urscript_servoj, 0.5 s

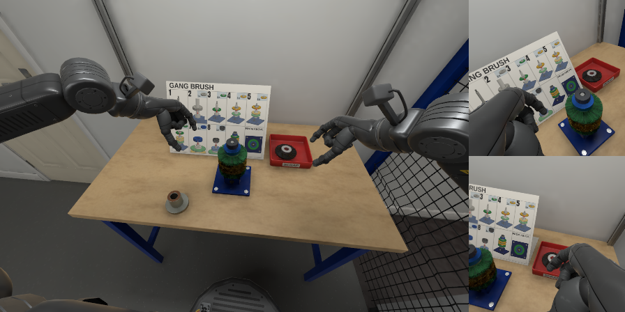R joints 57 55 -35 132 -114 84 -103, 414 -150 267, 4 50 -87, 100 -8 0, 46, tips 15 5 125, 15 88 125, 6 43 74, -10 40 66, -22 39 59. L joints 106 70 -92 122 88 -55 51, 427 189 263, -6 -37 -93, -98 22 -2, 47, tips 15 -4 124, 15 -90 125, 6 -43 74, -10 -40 66, -21 -39 60. Torso joints 332. Base. Head 7 46. Camera 79 11 574, 68 9 -73, 13 -99 0
servoj([1.0015, 0.9551, -0.6064, 2.2985, -1.9966, 1.4659, -1.8034]) # right
rq_move(133) # right
set_thumb([0.015, 0.005, 0.125]) # right
set_index([0.015, 0.088, 0.125]) # right
set_middle([0.006, 0.043, 0.074]) # right
set_ring([-0.010, 0.040, 0.066]) # right
set_little([-0.022, 0.039, 0.059]) # right
servoj([1.8459, 1.2160, -1.6117, 2.1324, 1.5362, -0.9654, 0.8866]) # left
rq_move(130) # left
set_thumb([0.015, -0.004, 0.124]) # left
set_index([0.015, -0.090, 0.125]) # left
set_middle([0.006, -0.043, 0.074]) # left
set_ring([-0.010, -0.040, 0.066]) # left
set_little([-0.021, -0.039, 0.060]) # left
set_torso([0.332])
set_base([0.000, 0.000, 0.0000])
set_head([0.1268, 0.7992])

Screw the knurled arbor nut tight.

servoj([1.0018, 0.9548, -0.6076, 2.2991, -1.9980, 1.4669, -1.8028]) # right
rq_move(134) # right
set_middle([0.006, 0.044, 0.074]) # right
set_little([-0.021, 0.039, 0.059]) # right
servoj([1.8383, 1.3178, -1.5899, 2.1492, 1.6051, -0.9671, 0.8583]) # left
set_thumb([0.015, -0.005, 0.124]) # left
set_index([0.015, -0.089, 0.125]) # left
set_base([0.000, 0.000, 0.0002])
